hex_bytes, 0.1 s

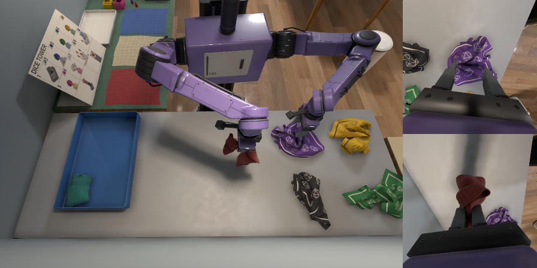R 136 722 281, 0 100 -1, 5 1 100, 15. L 408 825 408, 0 100 0, 5 0 100, 61. Base. Camera 1757, -1 91 42, 100 1 0

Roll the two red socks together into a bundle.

8AB80488A8047FC80EDF08008008008008008005AD800800800
